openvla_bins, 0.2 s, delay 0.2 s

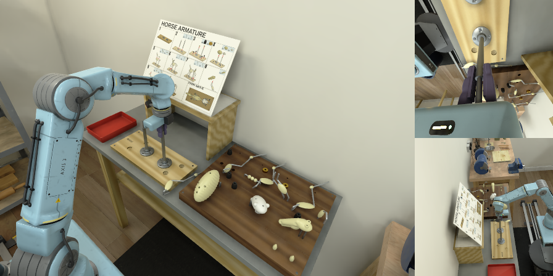R -173 -23 936, -5 78 62, 57 -48 66, 13. Base. Camera 714, 6 -79 -61

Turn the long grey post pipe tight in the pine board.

129 129 126 124 187 173 0 128 128 128
